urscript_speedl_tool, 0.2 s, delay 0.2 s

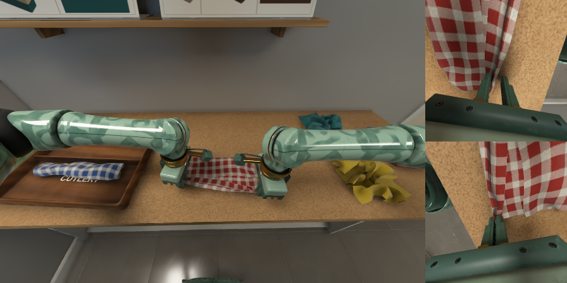R 147 422 196, -1 100 0, 4 0 100, 2. L -99 429 234, -1 100 0, -20 0 -98, 21. Base. Head 0 46. Camera 1267, 0 72 70, 100 0 0

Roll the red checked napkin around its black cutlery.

speedl(in_tool([0.000, 0.000, 0.000, 0.00, 0.00, 0.00]), a=5) # right
rq_move(248) # right
speedl(in_tool([0.000, -0.002, 0.005, 0.00, 0.00, 0.00]), a=5) # left
rq_move(206) # left
set_base([0.000, 0.000, 0.00])
set_head([0.00, 0.00])
